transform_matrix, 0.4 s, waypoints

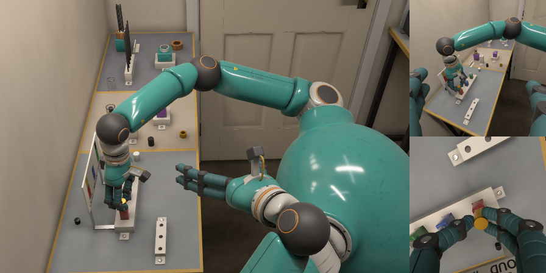R 538 98 88, 2 1 -100, 11 99 1, 9, tips 0 -12 145, 12 13 146, -12 14 146. L 271 204 374, 64 -69 -33, -76 -62 -17, 126, tips 0 75 145, 12 -74 147, -12 -74 147. Base. Camera 164 754 937, 18 -73 -66, -97 -24 0
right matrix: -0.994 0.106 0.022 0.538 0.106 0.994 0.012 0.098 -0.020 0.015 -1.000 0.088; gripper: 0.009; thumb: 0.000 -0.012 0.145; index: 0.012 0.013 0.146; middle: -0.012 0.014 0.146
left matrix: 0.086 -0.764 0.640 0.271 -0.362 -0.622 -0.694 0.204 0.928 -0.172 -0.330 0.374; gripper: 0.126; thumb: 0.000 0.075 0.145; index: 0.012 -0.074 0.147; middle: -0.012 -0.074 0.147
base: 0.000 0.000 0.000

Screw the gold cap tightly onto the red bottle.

right matrix: -0.994 0.105 0.021 0.539 0.105 0.994 0.012 0.098 -0.020 0.014 -1.000 0.087; gripper: 0.020; thumb: 0.000 -0.020 0.146; index: 0.012 0.020 0.146; middle: -0.012 0.021 0.146
left matrix: 0.086 -0.764 0.640 0.271 -0.362 -0.622 -0.694 0.204 0.928 -0.172 -0.330 0.373
